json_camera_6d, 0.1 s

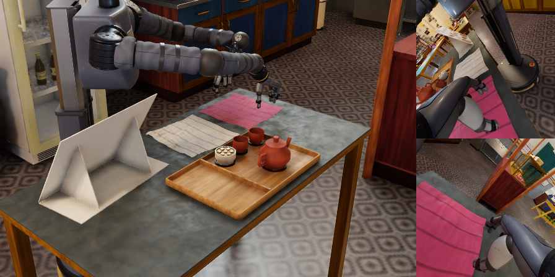R 237 -149 2105, 0 89 46, 72 -32 62, 70, tips 15 4 124, 23 89 126, 6 89 125, -10 40 66, -21 39 59. L 63 -212 2223, 0 89 46, 61 -37 71, 70, tips 15 -5 125, 23 -90 126, 6 -89 125, -10 -40 66, -21 -39 59. Base. Camera 1710, 0 -89 -46
{"right": {"position": [0.237, -0.149, 2.105], "rotation": [-0.699, -0.331, 0.634, 0.715, -0.320, 0.621], "gripper": 0.070, "thumb": [0.015, 0.004, 0.124], "index": [0.023, 0.089, 0.126], "middle": [0.006, 0.089, 0.125], "ring": [-0.010, 0.040, 0.066], "little": [-0.021, 0.039, 0.059]}, "left": {"position": [0.063, -0.212, 2.223], "rotation": [-0.796, -0.283, 0.535, 0.605, -0.366, 0.707], "gripper": 0.070, "thumb": [0.015, -0.005, 0.125], "index": [0.023, -0.090, 0.126], "middle": [0.006, -0.089, 0.125], "ring": [-0.010, -0.040, 0.066], "little": [-0.021, -0.039, 0.059]}, "base": [0.000, 0.000, 0.000]}

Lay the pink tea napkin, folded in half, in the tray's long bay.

{"right": {"position": [0.236, -0.143, 2.108], "rotation": [-0.698, -0.332, 0.635, 0.716, -0.320, 0.621], "gripper": 0.070, "thumb": [0.015, 0.004, 0.124], "index": [0.023, 0.089, 0.126], "middle": [0.006, 0.089, 0.126], "ring": [-0.010, 0.040, 0.067], "little": [-0.021, 0.039, 0.059]}, "left": {"position": [0.063, -0.207, 2.226], "rotation": [-0.797, -0.283, 0.533, 0.604, -0.366, 0.708], "gripper": 0.070, "thumb": [0.015, -0.004, 0.125], "index": [0.023, -0.090, 0.126], "middle": [0.006, -0.090, 0.125], "ring": [-0.010, -0.040, 0.067], "little": [-0.021, -0.039, 0.060]}, "base": [0.000, 0.000, 0.000]}
